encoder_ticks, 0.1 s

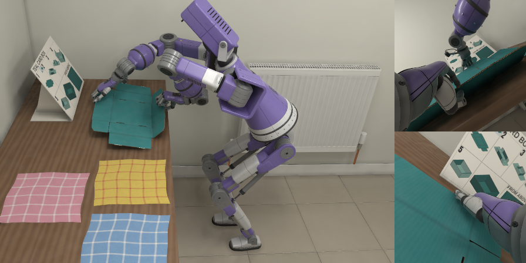R joints -52 145 80 83 61 -58 59, 684 -139 18, 0 0 -100, 100 0 0, 0, tips 64 96 80, 23 81 105, 5 84 111, -13 79 106. L joints 147 -16 -131 135 33 -112 156, 423 -63 39, 63 -7 -77, -77 8 -63, 0, tips 18 -35 106, 20 -49 107, 6 -45 62, -10 -43 56. Torso joints 268. Base. Camera 463 1730 1051, -11 -84 -54, -99 9 6
1452,3699,2959,2994,2742,1384,2722,0,64,96,80,23,81,105,5,84,111,-13,79,106,3719,1867,555,3584,2424,770,3821,0,18,-35,106,20,-49,107,6,-45,62,-10,-43,56,268,0,0,2048

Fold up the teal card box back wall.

1451,3700,2959,2994,2740,1385,2722,0,65,95,80,23,81,105,4,84,111,-13,79,106,3717,1868,548,3578,2420,777,3820,0,18,-46,100,22,-37,99,6,-45,63,-10,-43,56,268,-2,0,2048
